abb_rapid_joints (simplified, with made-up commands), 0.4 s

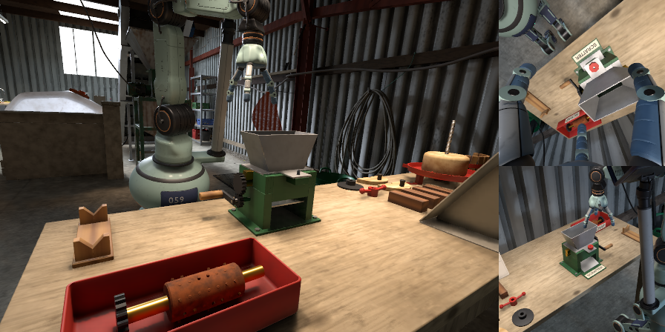R joints -30 -14 106 -6 77 6, 293 147 340, 1 0 -100, 91 41 1, 142, tips 0 -82 146, 71 41 147, -71 41 146. Torso joints 158. Base. Camera 996 -246 314, -85 48 -22, 49 87 5
MoveAbsJ [-29.7,-13.6,106.2,-5.7,77.3,5.9], v10, fine, tool0;
g_MoveTo 142.1;
Set_thumb [0.0,-81.7,146.4];
Set_index [71.4,41.2,146.5];
Set_middle [-71.0,41.3,146.3];
Set_torso [157.5];
Set_base [0.0,0.0,0.0];

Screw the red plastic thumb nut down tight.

Stop;
